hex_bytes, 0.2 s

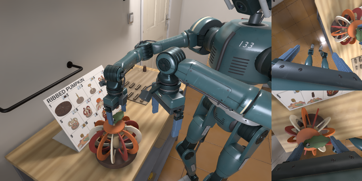R -86 517 599, 1 100 0, 50 -1 87, 89. L 90 393 427, 0 100 0, -41 0 91, 110. Base. Camera 719, 0 54 84, 100 1 0

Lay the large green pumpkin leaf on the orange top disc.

8017FC83D800800800471800800800800800800000800800800
